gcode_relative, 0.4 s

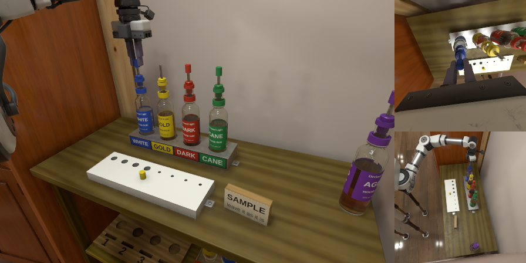R 768 196 306, 0 1 -100, 9 -100 -1, 16. Base. Camera 176 -319 457, 78 40 -48, 44 -90 -4

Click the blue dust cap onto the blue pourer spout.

G91 G1 X0.0 Y0.1 Z-1.9 A0.0 B0.1 C-1.5 S0.0
